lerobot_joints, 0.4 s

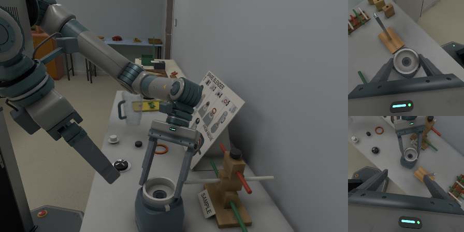R joints 121 64 -133 132 -98 43 17, 512 -251 283, 29 37 -88, 78 -63 0, 128. L joints 55 4 -56 71 -108 82 -52, 627 -141 134, -14 -53 -84, -97 25 0, 89. Torso joints 782. Base. Camera 709 -596 550, -12 90 -42, 99 15 6
{"right_j1.pos": 120.8, "right_j2.pos": 63.8, "right_j3.pos": -132.8, "right_j4.pos": 132.4, "right_j5.pos": -98.4, "right_j6.pos": 43.2, "right_j7.pos": 17.2, "right_grip.pos": 100, "left_j1.pos": 54.6, "left_j2.pos": 4.2, "left_j3.pos": -56.2, "left_j4.pos": 71.4, "left_j5.pos": -108.0, "left_j6.pos": 81.7, "left_j7.pos": -52.2, "left_grip.pos": 69, "t1.pos": 782.2, "forward.pos": 0.0, "left.pos": 0.0, "turn_left.pos": 0.0}

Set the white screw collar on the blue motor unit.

{"right_j1.pos": 120.8, "right_j2.pos": 63.8, "right_j3.pos": -132.8, "right_j4.pos": 132.4, "right_j5.pos": -98.5, "right_j6.pos": 43.2, "right_j7.pos": 17.2, "right_grip.pos": 100, "left_j1.pos": 54.7, "left_j2.pos": 4.1, "left_j3.pos": -56.2, "left_j4.pos": 71.1, "left_j5.pos": -108.0, "left_j6.pos": 81.7, "left_j7.pos": -52.3, "left_grip.pos": 84, "t1.pos": 782.2, "forward.pos": 0.0, "left.pos": 0.0, "turn_left.pos": 0.0}
